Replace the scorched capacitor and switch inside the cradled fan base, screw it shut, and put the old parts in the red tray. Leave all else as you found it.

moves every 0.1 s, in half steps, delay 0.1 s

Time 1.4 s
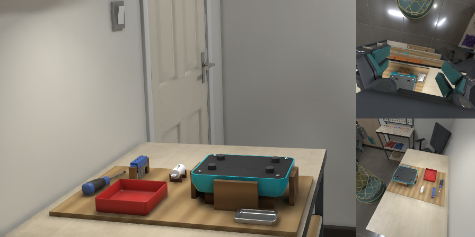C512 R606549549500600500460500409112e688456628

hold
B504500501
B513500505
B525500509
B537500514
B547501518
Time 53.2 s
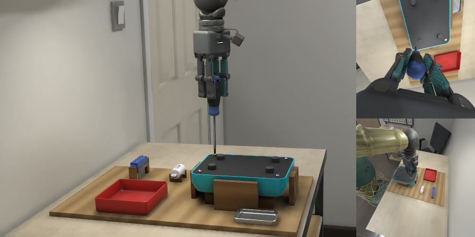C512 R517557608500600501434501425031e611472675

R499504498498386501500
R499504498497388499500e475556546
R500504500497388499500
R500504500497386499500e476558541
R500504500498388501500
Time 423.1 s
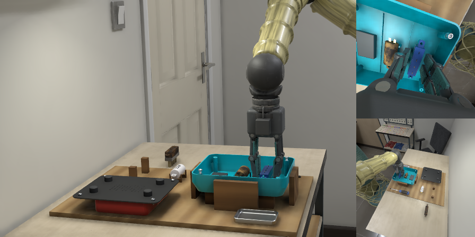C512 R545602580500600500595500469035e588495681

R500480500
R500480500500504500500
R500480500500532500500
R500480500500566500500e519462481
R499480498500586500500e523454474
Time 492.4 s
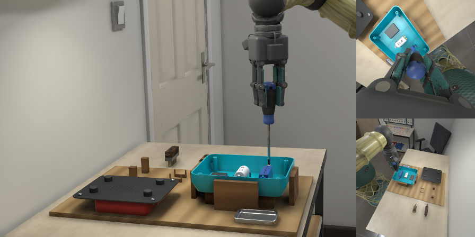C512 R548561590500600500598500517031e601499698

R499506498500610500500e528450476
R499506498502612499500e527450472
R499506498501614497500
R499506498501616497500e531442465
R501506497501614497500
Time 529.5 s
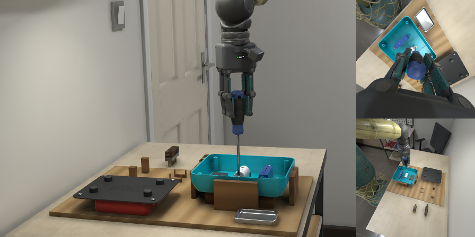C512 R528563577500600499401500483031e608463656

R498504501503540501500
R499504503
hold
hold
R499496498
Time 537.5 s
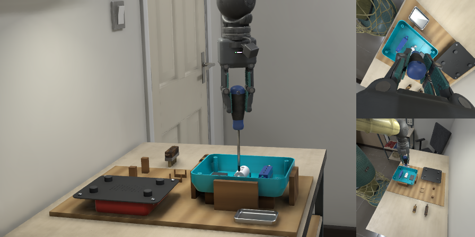C512 R529560576499600501401500485031e613457647

R498500501499384498500
R499498498500380500500e455560569
R501496497500382500500
R501498502500386500500e461560555
R500498500500388500500
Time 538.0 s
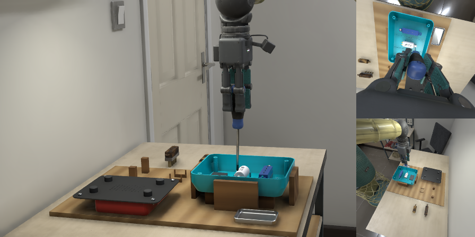C512 R528560577500600501469500405031e602472666

R500498500500388500500e462562544
R499498498500386500500
R500500500499386498500e464558533
R500498500500388500500e467558527
R499498498500390500500
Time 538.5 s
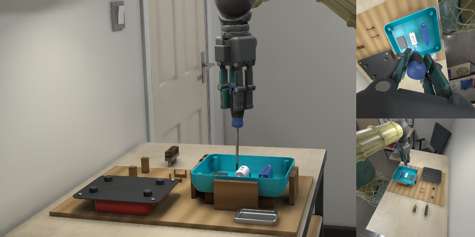C512 R528559577500600500568500426031e592488677

R499498498500390500500e471552520
R499498498500392500500
R500500500500392500500e474550517
R500498500500392500500e473552515
R500498500500392500500
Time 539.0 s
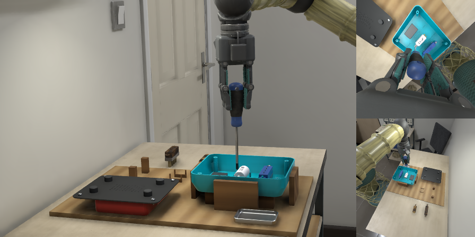C512 R528559577500600500600500510031e585501682

R499498498500392500500e478544509
R501496497500394500500e477546507
R500498500500394500500e479546507
R498498501500392500500
R498498501500392500500e480542504
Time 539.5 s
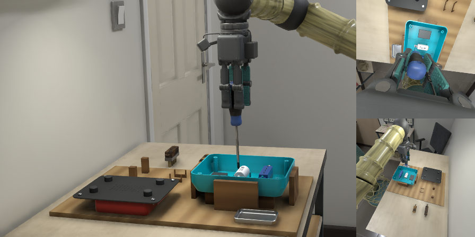C512 R528558577500600500535500594031e578514685

R500498500500392500500
R499498498498392501500e482542502
R501498497498416501500
R500500500500460500500
hold
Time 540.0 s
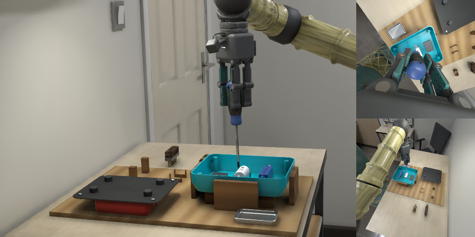C512 R527558577500600500450500587031e574524685

hold
hold
R502506499
R502514499e497512503
R500518500e497512503
R500518500e497510503
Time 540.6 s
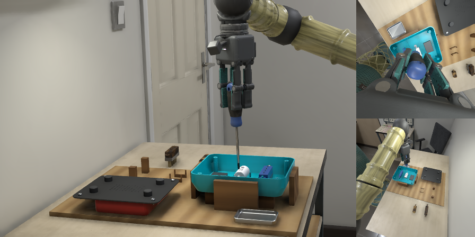C512 R528559577500600500449500586031e573525686

R502516499e499508503
R502514499e499508503
R500510500
R500506500500508500500
R500506500500546500500e506486500
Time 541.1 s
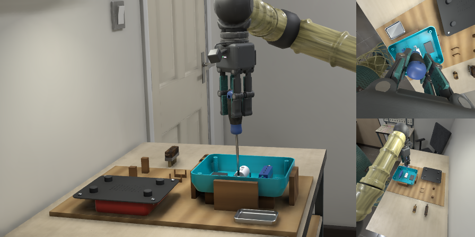C512 R528563577500600500449500586031e573527686

R500506500500586500500e511476501
R500506500499604498500
R500506500499608498500e516462499
R502506499500610500500e518462498
R502506499500610500500e518462496
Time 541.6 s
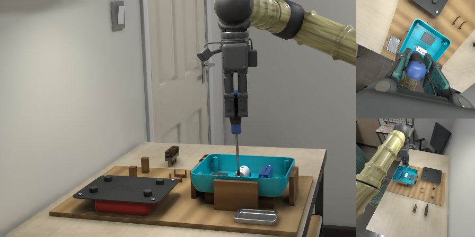C512 R528563578500600500509500600031e576520686

R502506499499608498500
R501506497499608498500e519458494
R501506497500610500500e518460490
R501506497500610500500
R499506498499610498500e521454487
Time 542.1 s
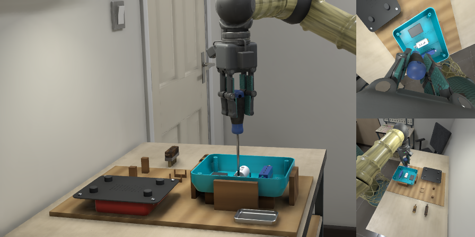C512 R528563577500600500594500535031e582508685

R499506498500608500500e520456485
R499506498502608499500e521454481
R501506497502608499500
R501506496502608499500e524448476
R499506496502612499500
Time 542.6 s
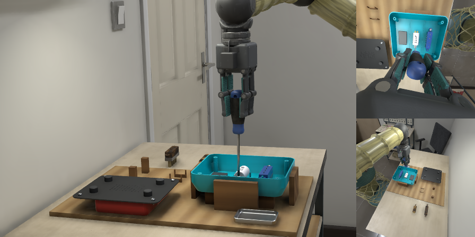C512 R529563577500600500579500439031e588495680

R497506499499614498500e526448471
R499506498500612500500e528450470
R499506498500612500500
R499506498500616500500e532442456
R499506498502620499500
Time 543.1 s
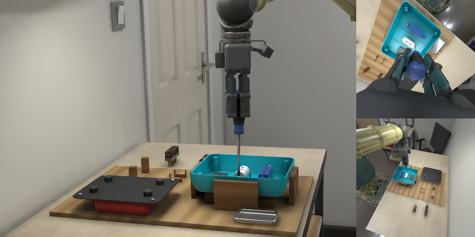C512 R529563577500600500488500401031e596480672

R497506499502618499500e536440442
R497506499500620500500
R498506501500620500500e539442433
R498506501502620499500
R499506503502598499500e534454430
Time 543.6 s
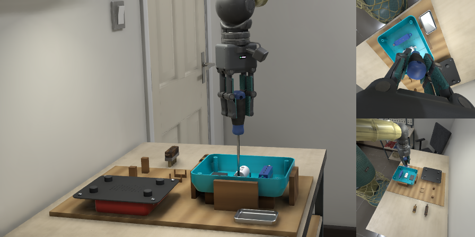C512 R528563576500600499405499467031e606465657

R501504502504552499500
R501504502
R499504503502502499500
hold
hold
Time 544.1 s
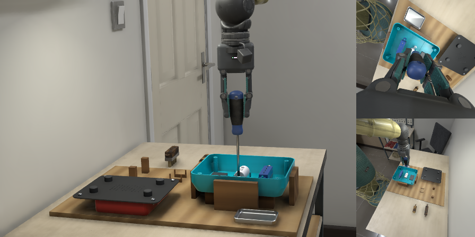C512 R528563576500600499401500511031e611459649

R500492500
R500482500502492499500
R502482499500450500500e484520537
R502492499500406500500e465546568
R499498503500386500500e457558575
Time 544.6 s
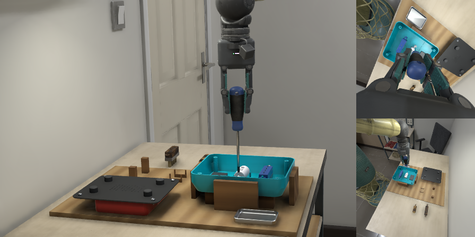C512 R528561576500600500400500496031e611460651

R498498501500382500500e455562569
R499496498500382500500
R499498498500382500500e458562553
R500498500499386498500
R501500502499388498500e463560541
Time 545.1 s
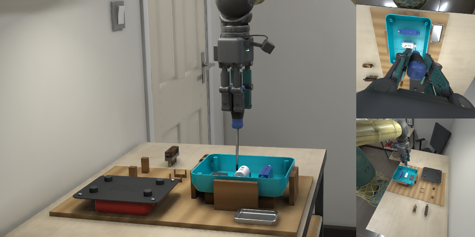C512 R528560576499600500459500409031e599476669

R502498499500386500500e464560537
R499498498501386502500e466558532
R500498500500390500500
R500500500500392500500e469552522
R499498498500394500500
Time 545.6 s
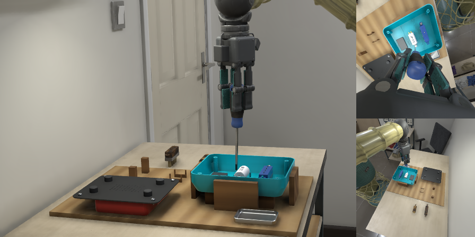C512 R528559577500600500551500414031e590491678

R500498500500392500500e472550517
R502498499500392500500e474552517
R500498500500392500500e475550514
R499498498500392500500e476546510
R499498498500392500500e478544509
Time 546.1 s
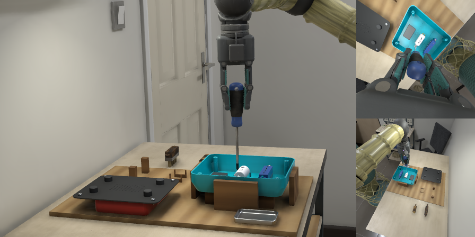C512 R528559577500600500600500508031e583505683

R500498500500392500500e480544509
R500498500500394500500e479544507
R500498500500394500500
R499498498500392500500e480542504
R502498499500392500500
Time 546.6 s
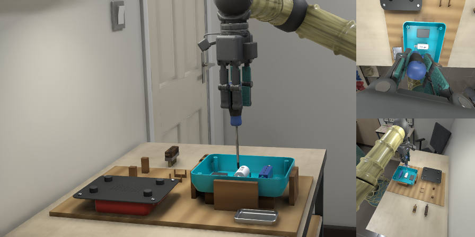C512 R528558577500600500546500589031e577516685

R500498500500392500500e482542502
R500496500498392501500
R499498498500412500500e485534500
R499500498500456500500
R501500497500488500500
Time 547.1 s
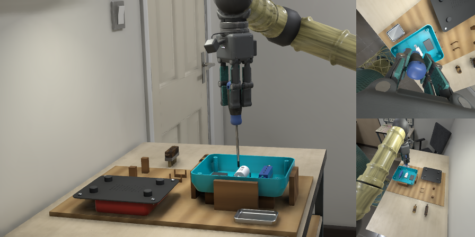C512 R528558577500600500454500589031e573526685

hold
hold
R500508500e504492501
R499516498e507486502
R499518498e507486502
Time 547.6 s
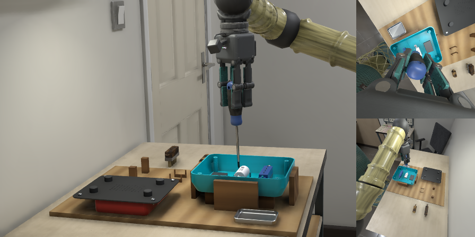C512 R528559577500600500449500586031e573526685

R500516500e507488502
R500516500e505494503
R500512500
R500508500
R502506499500508500500
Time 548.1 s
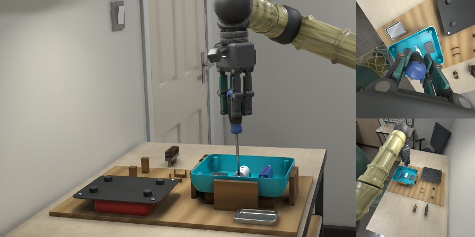C512 R527563577500600500450500586031e574524686

R502504499500544500500e507486502
R500506500500584500500e513474500
R500506500499604498500e516466499
R500504500499610498500e518462498
R502504499500610500500e518460498
